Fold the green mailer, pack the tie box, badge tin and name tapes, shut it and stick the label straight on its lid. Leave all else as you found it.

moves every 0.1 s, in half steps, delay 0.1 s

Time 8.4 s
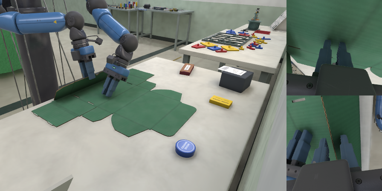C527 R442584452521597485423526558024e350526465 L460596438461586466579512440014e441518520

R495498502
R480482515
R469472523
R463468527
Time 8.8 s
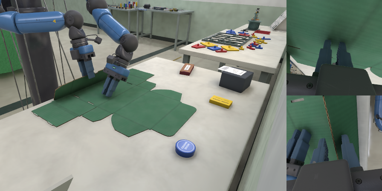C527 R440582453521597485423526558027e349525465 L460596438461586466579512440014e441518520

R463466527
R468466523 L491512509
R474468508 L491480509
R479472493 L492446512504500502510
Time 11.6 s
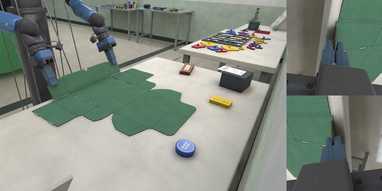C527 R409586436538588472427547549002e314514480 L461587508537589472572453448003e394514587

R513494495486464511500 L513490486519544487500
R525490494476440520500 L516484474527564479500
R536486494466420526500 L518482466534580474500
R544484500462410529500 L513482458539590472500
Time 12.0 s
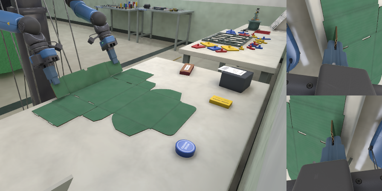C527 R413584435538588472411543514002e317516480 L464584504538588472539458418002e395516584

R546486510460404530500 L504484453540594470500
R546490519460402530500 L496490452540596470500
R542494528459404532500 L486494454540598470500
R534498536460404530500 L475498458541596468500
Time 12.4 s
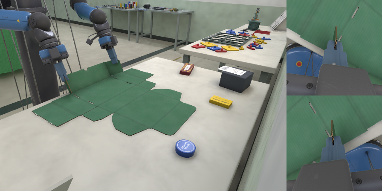C527 R422580437538588472421515440002e323519473 L464581494537589473466486407002e403519580

R530504540460402530500 L469502462541596468500
R521508545459404532500 L463508470540598470500
R511512547459404532500 L460512477538596471500
R502516543462408531500 L460516486537592473500
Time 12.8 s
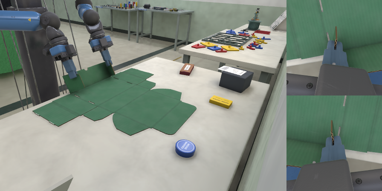C527 R428581447538588472483476404002e326521466 L457581487538589473413524457002e411521578

R495518540464416530500 L461516493536586475500
R489518533469426525500 L466516502531574477500
R488516521477446520500 L476512504521554483500
R497506501496492505500 L497502501503508499500
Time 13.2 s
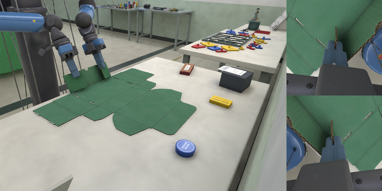C527 R427584455539588472544456422002e326521461 L450584485538588473412544519002e416521579

R507496481516540490514 L519492498483460514514
R508490464532572479500 L535486501469428523500
R503486455539590474518 L541484506462410529518
R494486451539598472500 L543484517460404530500
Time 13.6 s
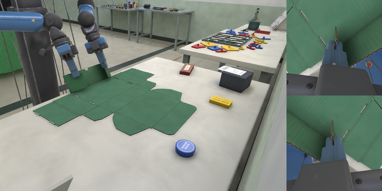C527 R428582450539588473510467406002e326521463 L454583485537589473407533482005e414521579

R485482456539594472540 L537478526461408528540
R477462474531572477540 L517460530470428522540
R474448486521548488540 L505448527484452517540
R505468465522528506537 L537470506499472522532
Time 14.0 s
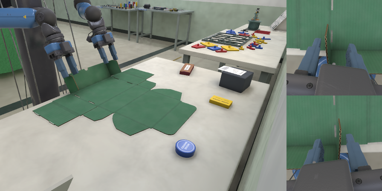C527 R425576443538589473449495414050e324520468 L460576491537589473433505426055e408520580

R542502433526514521500 L577502481511486529500
R564520413525504527500 L601520463518496533500
R570526411524500529500 L604528456520500533500
R570528415525500527500 L601530458521502532500
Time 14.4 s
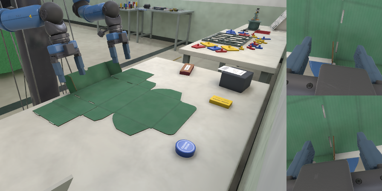C527 R433576428522597487441502419080e344525470 L477576487519597483441498420080e412525561

R565528420523500526500 L595528462518502528500
R559540428517498521500 L584540462514500522500
R558554441509498513500 L573556461509500513500
R549560456504500506500 L556560464504500506500
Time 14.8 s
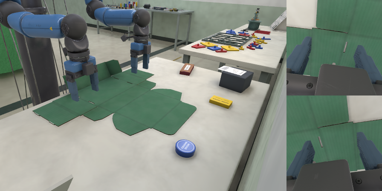C527 R448585411504600503441505420080e375523453 L497585478498600496441496420080e436523536

R538554471 L539552474502500501500
R519532487 L517530486
R503508497 L503510497
hold
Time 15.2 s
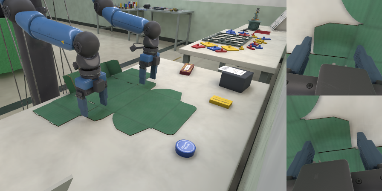C527 R455594405502600504441504420080e387518445 L505594473496600497441496420080e448518526

hold
hold
hold
R503502499 L501502498
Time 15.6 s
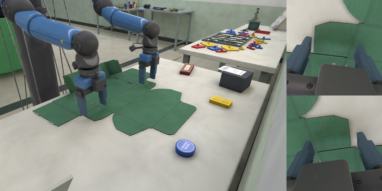C527 R455593406503600503441504420080e387518445 L504594473497600497441496420080e448518526

hold
hold
hold
R502516505 L500514504
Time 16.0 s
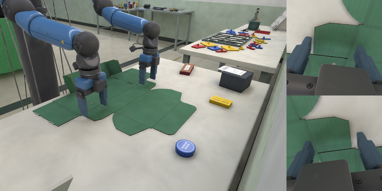C527 R455594405503600503441504420080e387518445 L505594473497600497441496420080e448518526

R506532507500498500500 L501526507498498499500
R507526508 L498522504
R507510508 L497510497
R506502507 L494502493
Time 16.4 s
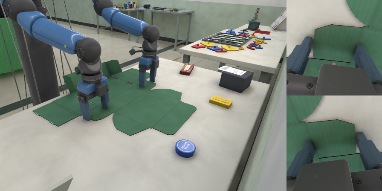C527 R456598407502600503441504419080e389517444 L504599474497600496441495419080e448518527

R506502507500500500500 L494500493503500499500
R504496506488500508500 L495494496515500491500
R504490506477500516500 L496488494523500484500
R505480509 L497478492
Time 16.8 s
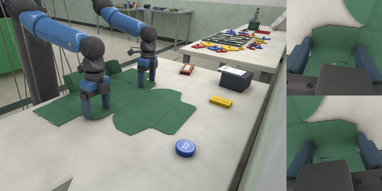C527 R457598407498600496441495419081e390517445 L504598473503600504442505419081e448517525

R506472511503500499500 L493470490497500501500
R510462516512500492500 L489460486488500508500
R515456520514500489494 L485456480484502510494
R521454527517498486500 L479454473483502512500
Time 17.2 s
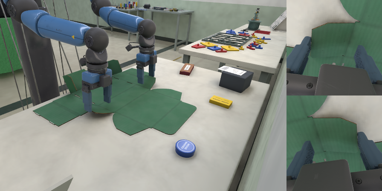C527 R458591409497600496441496419082e390517447 L503590471503600503442504419082e446518525

R524456533520498485479 L476456467483500514479
R529464542519500487500 L470464460483500514500
R535480549517500488480 L465480451483502514479
R534494546515500491500 L466494454488500512500
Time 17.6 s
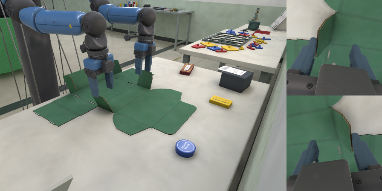C527 R463580416506600507442509419056e389518448 L498580464495600492442491419056e445518526

R531506543514500493484 L471504458489500510483
R527516537512500492500 L473514463490500508500
R524522533510500492493 L474520466490500507493
R518534528508500493500 L478532472490500507500
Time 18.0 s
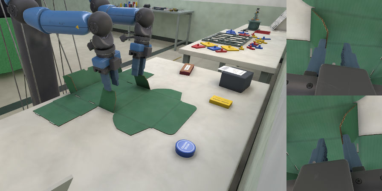C527 R469581425511598515442519420026e390518449 L491581456489598485443482420026e445518524

R516542523508500493500 L483540479490500507500
R512546517507500494500 L488546483493500506500
R510546511 L492548488
R507540510503500499500 L495540491497500501500
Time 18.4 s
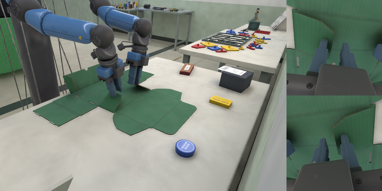C527 R472590429515597520443525422026e392517449 L488590451485597480444475421026e445517522

R504526506 L496526494
R497490497 L501490503
R490456489499500502514 L508456512504502502514
R477440478495498520500 L512440527522502504500
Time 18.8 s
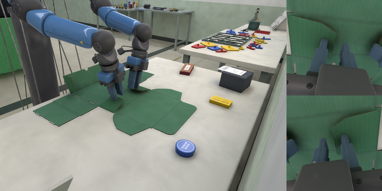C527 R473592430515597521443526422026e393516448 L488592451485597479444474422026e446517521

R470442471493496539500 L518440537540504505500
R475466460496496542500 L531466538540504509500
R478494452501496536500 L541494536534502513500
R480504449505496533500 L543506535529502513500
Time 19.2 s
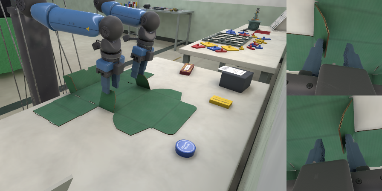C527 R467582422490598518441509420040e399512445 L493582459479598504442491419040e451513516

R481504451504498530500 L540504532526504510500
R486500469502500519500 L525500522519502507500
L508498510
R496498500
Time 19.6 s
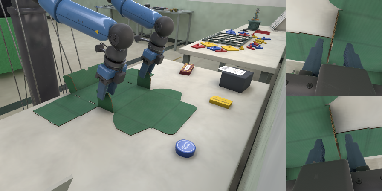C527 R464583414473594521441501419040e413499436 L500583464472594520442500419040e463501507

hold
hold
hold
R497528505499498502474 L493528506500500500474
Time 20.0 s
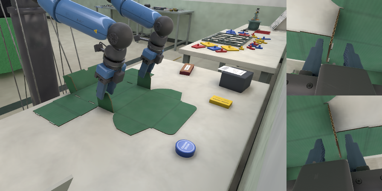C527 R463583414473594520441501419040e413499436 L500583465472594520442500419040e464501507

R491552511499498502472 L488552512500500500472
R489546510 L488546512
R493526506500500500462 L493526506498500499468
R498510504 L495512502
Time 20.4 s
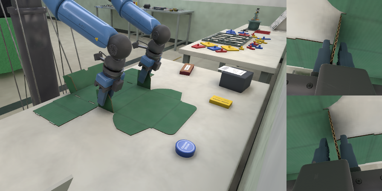C527 R461592416472594520442500419016e417495434 L498592467472594520442500419011e464500506

R499502502
hold
R502502501499500497500
R503504499496500494500 L499504502495500496500
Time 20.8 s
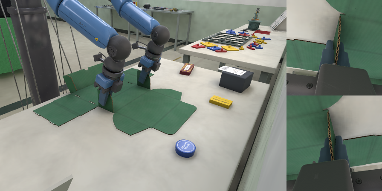C527 R461592416472594520442500419006e419492433 L498592466472594520442500419007e464500506

R499500502492500488500 L497502503492500490500
R497500503490500484500 L496500505491500487500
R496498505490500484500 L493500506490500484500
R494498504485500480500 L493500506485500480500
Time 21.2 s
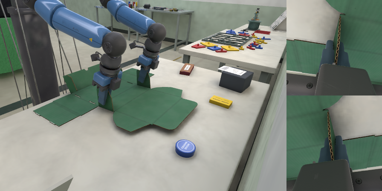C527 R461592416479597515442500419006e408505439 L497591467479597514442500419007e458507512

R493496506479500473500 L490500507479500473500
R490496508476500467500 L490498508476500467500
R486498511469500457500 L486500511471500458500
R483498512464500448500 L483500514464500450500
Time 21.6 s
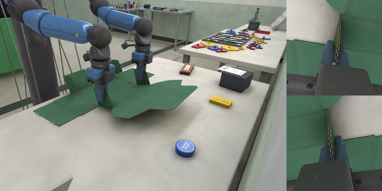C527 R460590417501600499442500419007e390517449 L496590468501600499442500419007e444518525

R481500513463500448500 L480502515462500449500
R483502512466498454513 L483506514466500454500
R490504508479498473500 L490506508478500470500
R497504501493500490500
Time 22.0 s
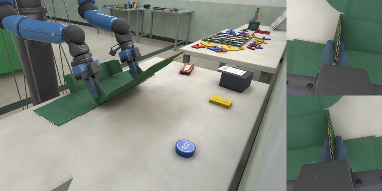C527 R456589420537589474442500419007e362525462 L492588471537589473441500419007e424526547

L503508499
R503504497
hold
R499500502502500505500
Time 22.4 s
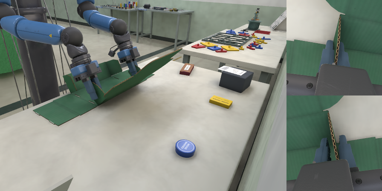C527 R456589420539588473442500419020e359526463 L492588471537589473441500419007e421526549

R490498507517500525500
R483496512535500549494
R480496515548500564500
R477496516553500571492
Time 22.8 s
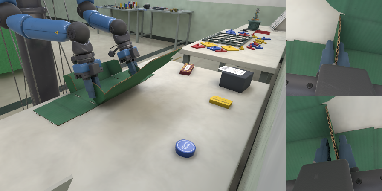C527 R453589422515598489442500419020e367525460 L492588471538588473441500419007e421526549

R480496515548500564500
R486496511536500552500
R490496508529498542488
R494496504519500526500
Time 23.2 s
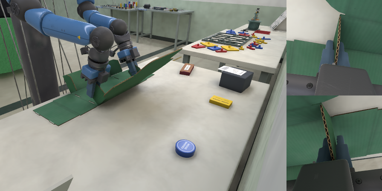C527 R449589425471594520442500419008e393516447 L492588471538589473441500419007e421526549

hold
hold
L499508502498500499529
hold
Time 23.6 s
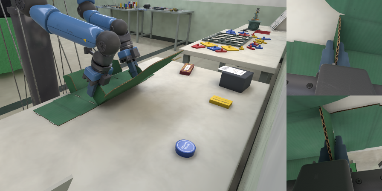C527 R448588425465590525442500419006e400511443 L492588470538589473441500419007e422526549

hold
hold
L500502500
hold
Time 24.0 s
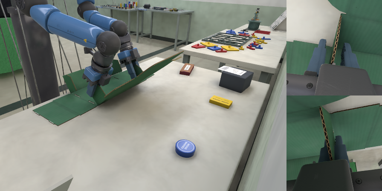C527 R448588425464590526441500419006e401511443 L492590471537589472441500419036e422526549

R497502501499498497500 L497496503
R494508504489498486500 L476492520503500503500
R492516507478500472500 L450488541507500508500
R487522509470500460500 L436488554508500510500
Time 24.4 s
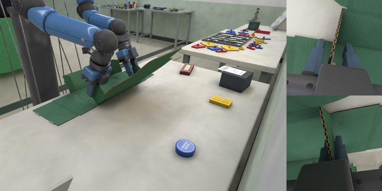C527 R448589425471593521442500419007e397513445 L489589474536590474441500419036e420526551

R484528510468500454500 L432496557507500510500
R487530509468500454500 L439508547507500510500
R490530507469500457500 L451518535507500510500
R494528504473500463500 L470528522
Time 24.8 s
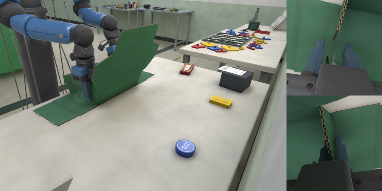C527 R445593427505600497442500419007e372524458 L474588485529593479441500419036e413525562

R497524503478500470500 L487534509
R499518502486500483500 L503530497
L519518487500500500494
R500506500 L527514479
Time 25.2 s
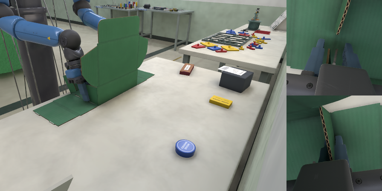C527 R444597428524595482441500419006e357526464 L473594486528594479441500419036e412524563

L530518474499500497484
L524520476497500497500
L517520482497498497475
L510516487495500496500
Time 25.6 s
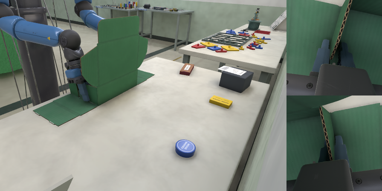C527 R444597428524595482442500419006e356526464 L478596481528594479442500419014e416525557

L503514497
hold
hold
L503512499499500497500
hold
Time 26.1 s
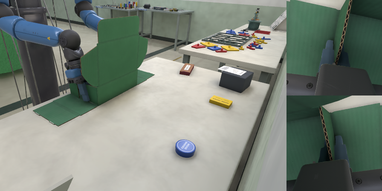C527 R444597428524595482442500419006e357526464 L479597480529593478441500419007e416525556

hold
R500506500502498501527
hold
hold
hold
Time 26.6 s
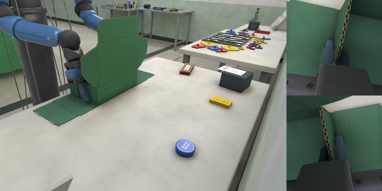C527 R444597428524596483442500418013e357526464 L479597480529593478441500419007e416525556

hold
hold
R501488498
R500458500503502503500
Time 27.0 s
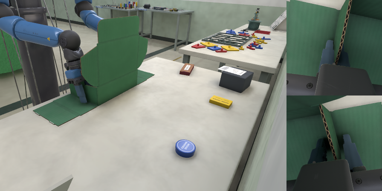C527 R444597428524596483442500418033e357526464 L479597480529593478442500419007e416526556

R498426504506502507500
R497402503505500509500
R484406492511500509526
R458442463520500509500
